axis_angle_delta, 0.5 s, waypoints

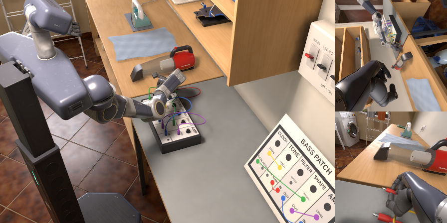R 581 78 846, -33 23 -92, 59 81 0, 1, tips 18 37 106, 18 63 108, 6 44 74, -10 40 66, -21 39 59. L 425 518 1111, 82 0 -57, 0 100 -1, 8, tips 18 -30 107, 18 -64 108, 7 -43 74, -10 -40 66, -21 -39 60. Base. Camera -356 -1067 2053, 49 56 -67, 73 -68 -3

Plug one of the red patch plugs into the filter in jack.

right position: 0.0 -0.1 -0.2; rotation: -0.62 0.79 -0.01 0.1; gripper: 0.0; thumb: 0.3 2.0 -1.3; index: 0.6 -2.3 -1.5; middle: 0.0 0.0 -0.6; ring: 0.0 0.0 -0.6; little: 0.1 0.1 -0.4
left position: 0.0 0.0 0.0; gripper: 0.8; thumb: 0.0 0.0 0.0; index: 0.0 0.0 0.0; middle: 0.0 0.0 0.0; ring: 0.0 0.0 -0.1; little: 0.0 0.0 0.0
base: 0.0 0.0 0.0
